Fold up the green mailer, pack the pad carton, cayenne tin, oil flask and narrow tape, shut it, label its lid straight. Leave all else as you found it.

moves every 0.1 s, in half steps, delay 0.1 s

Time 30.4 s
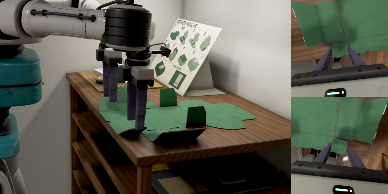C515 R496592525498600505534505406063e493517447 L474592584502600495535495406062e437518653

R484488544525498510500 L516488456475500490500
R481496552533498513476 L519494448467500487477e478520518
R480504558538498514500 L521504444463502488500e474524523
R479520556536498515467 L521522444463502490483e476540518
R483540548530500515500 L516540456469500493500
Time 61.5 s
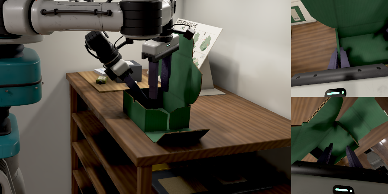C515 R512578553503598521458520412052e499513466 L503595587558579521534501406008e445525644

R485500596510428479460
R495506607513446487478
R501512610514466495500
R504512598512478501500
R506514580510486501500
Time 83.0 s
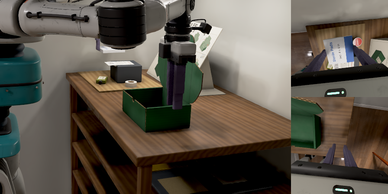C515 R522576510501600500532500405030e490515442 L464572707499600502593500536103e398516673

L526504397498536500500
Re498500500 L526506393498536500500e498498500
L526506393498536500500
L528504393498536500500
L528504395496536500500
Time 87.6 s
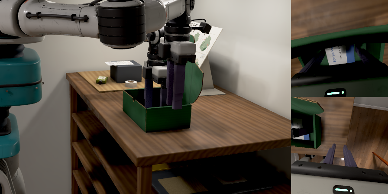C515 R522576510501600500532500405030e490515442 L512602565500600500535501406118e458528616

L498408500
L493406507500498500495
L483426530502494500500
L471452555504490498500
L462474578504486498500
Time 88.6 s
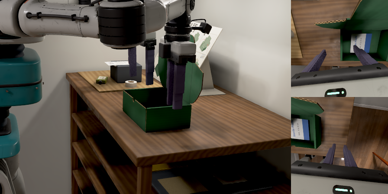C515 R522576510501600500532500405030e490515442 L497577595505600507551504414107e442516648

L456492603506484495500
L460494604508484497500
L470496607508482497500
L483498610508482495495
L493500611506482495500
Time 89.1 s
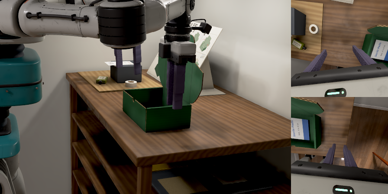C515 R522576510501600500532500405030e490515442 L487575624508599514565505424096e422516664

L499502613506482495500
L503502614508484495500
L501504612508484495494
L501502612507482493500
L501502612507482493500
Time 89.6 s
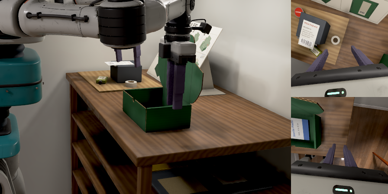C515 R522576510501600500532500405030e490515442 L486576655510597520576505436090e409517670

L501502612507484493500
L501502612508484495494
L503500612508482495500
L503500612505482493500
L501500612507484493500
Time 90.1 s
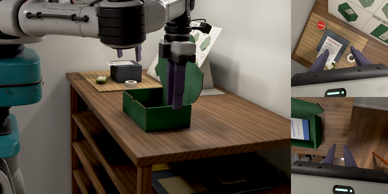C515 R522576510501600500532500405030e490515442 L487576686511596528586505449084e404517671

L501502612507484493496
L501502610507484493500
L503502606507484493500
L503500588506486495500
L500500564506490495500
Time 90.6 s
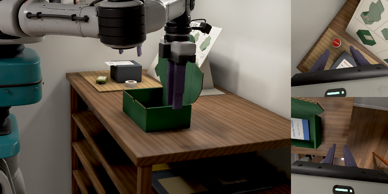C515 R522576510501600500532500405030e490515442 L487577716512593534593502463080e408518670

L503500534
L501500510
hold
hold
L502530500
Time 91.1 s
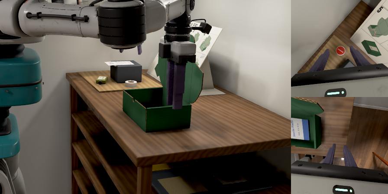C515 R522576510501600500532500405030e490515442 L487577722512592536594501466080e409518670

L502560500
L500582500e506522499
L500586500
L500570500
L500548500
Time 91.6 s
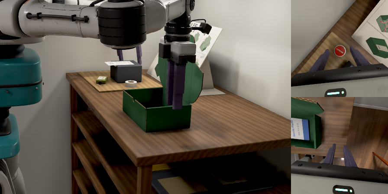C515 R522576510501600500532500405030e490515442 L487595722512592536594501466080e410524669

L498524500
hold
hold
L500498500500500500468
hold
hold
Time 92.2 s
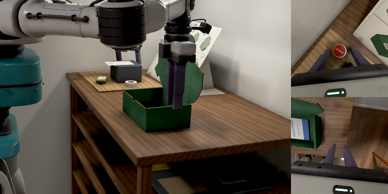C515 R522576510501600500532500405030e490515442 L487599722512592536594501466080e410526669

hold
hold
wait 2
L502500500500500500496
hold
L500500500
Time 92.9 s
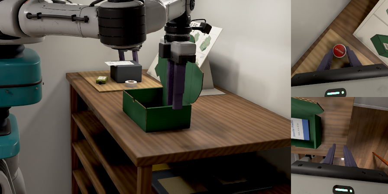C515 R522576510501600500532500405030e490515442 L487599722512592536594501466051e410526669

hold
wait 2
L500466500500500500504
L500430500
L502406498
L501402494
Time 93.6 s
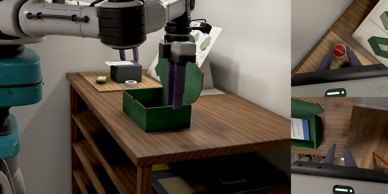C515 R522576510501600500532500405030e490515442 L487589722512592536594501466050e409521670

L500414476500502502500
L499436454500508502500
L499466428500512500500
L499490408498516500500
L498502398498518500500
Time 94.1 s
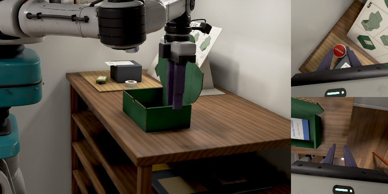C515 R522576510501600500532500405030e490515442 L487572710514592536592501460050e403516672

L497504392498520500500
L497506390498520502500
L499506390498520502500
L499506390498518502500
L497506390498518500500
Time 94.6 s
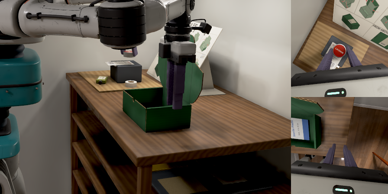C515 R522576510501600500532500405030e490515442 L486573680520592533583502444050e399517673

L497506388498520500500e512498497
L499506388498520500500e523492494
L499506390498520502500
L497504392498520502500
L497504392498520500500
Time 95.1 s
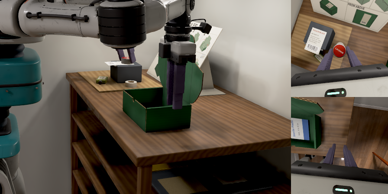C515 R522576510501600500532500405030e490515442 L486574650525593528571502430050e406516671

L499504390498520500500
L499504390498520500500
L503504391498520500500
L513506392500520500500
L526508393500520502500
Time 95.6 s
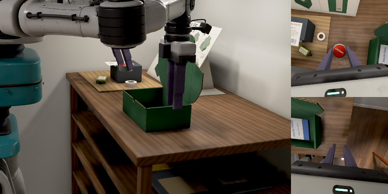C515 R522576510501600500532500405030e490515442 L486575620530593522557501418050e423517664

L538508396498518502500
L544508399498520500500
L546508401498520498500
L549508403500518498500
L551508405500514498500
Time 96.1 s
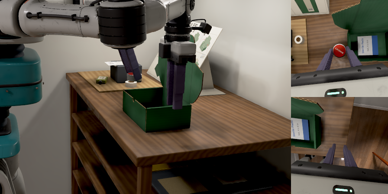C515 R522576510501600500532500405030e490515442 L497577592533593516541502409050e443518646

L549510411498510498500
L541512430498506500500
L533510450
L520506474
L505502493500500498500
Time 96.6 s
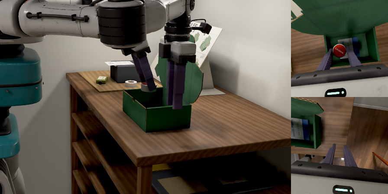C515 R522576510501600500532500405030e490515442 L508580573533593514535502406050e453519631

hold
hold
hold
hold
L517518506
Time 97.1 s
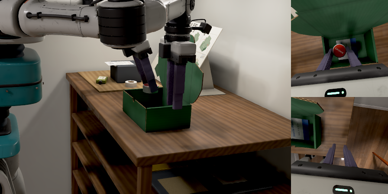C515 R522576510501600500532500405030e490515442 L508580573534593514535501406050e453519631

L535538513
L539548512
L533550511
L519550506
L508548503
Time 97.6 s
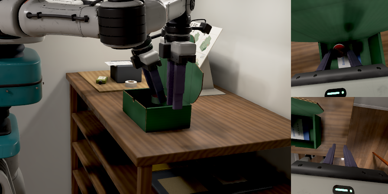C515 R522576510501600500532500405030e490515442 L516593576534593514535501406050e453525629

L502538502
L500524500500500500515
L498512500
hold
hold
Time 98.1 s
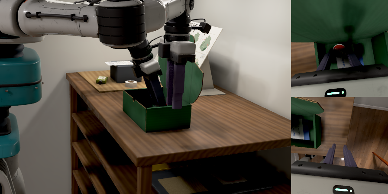C515 R522576510501600500532500405030e490515442 L517597576534593514535501406056e453527629

hold
L500504500500500500500
hold
hold
L498470500
L498436500
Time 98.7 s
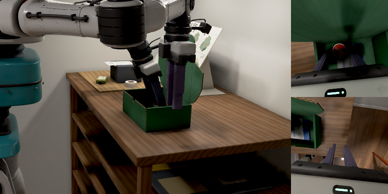C515 R522576510501600500532500405030e490515442 L516596576534593514535501406065e453526629

L494414503500498500500
L485418512498496502500
L473440535496488502500
L460464558494478505500
L449482575493472507500
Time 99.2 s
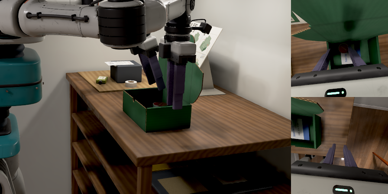C515 R522576510501600500532500405030e490515442 L511578583531594514543499410065e450517637

L442490586493470507505
L438492589493468507500
L438492589491468509500
L441494590491468509500
L441494590493466507500
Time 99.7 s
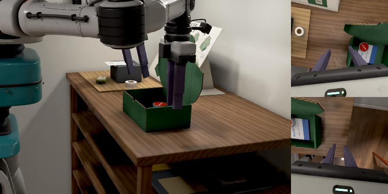C515 R522576510501600500532500405030e490515442 L494576607521597514568496427070e433517656

L440496588493466507500
L443500590491468509500
L445504592491468509500
L447506592493468507500
L447506592493468507500
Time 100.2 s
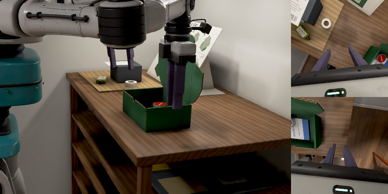C515 R522576510501600500532500405030e490515442 L479576632511599511587495451070e412519669

L447506594493470509500
L449506592491470509500
L449506592491468507500
L449506592493468507500
L452506585495470507500
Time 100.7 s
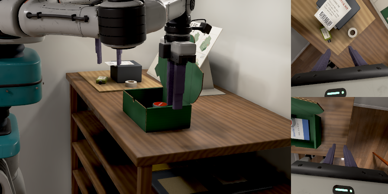C515 R522576510501600500532500405030e490515442 L465577657502600504598498479070e391519674

L461506570494476505500
L471504551496482504500
L485500528498490502500
L495500509
hold
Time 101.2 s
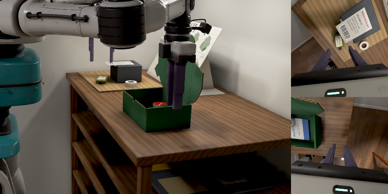C515 R522576510501600500532500405030e490515442 L458578668499600501600501494070e384519674

hold
L500528500
L500560502
L500582502
L500586502
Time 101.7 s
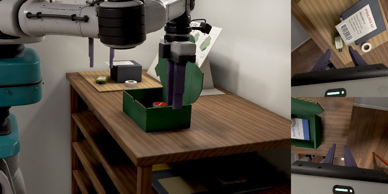C515 R522576510501600500532500405030e490515442 L458589669499600501600501494070e384522674

L500570500e504508500
L500548500
L500524500
hold
hold
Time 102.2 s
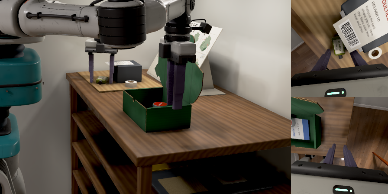C515 R522576510501600500532500405030e490515442 L458601669499600501600501493070e384523674

L500498500500500500468
hold
hold
hold
hold
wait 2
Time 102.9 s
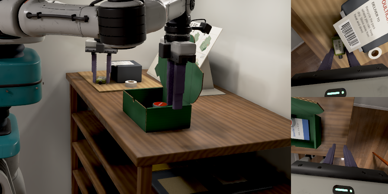C515 R522576510501600500532500405030e490515442 L458601669499600501600501493041e384523674

hold
L500500500500500500496
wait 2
L496470498
L489438495
L485418491
L485414491500500502505
L495414486500502502500
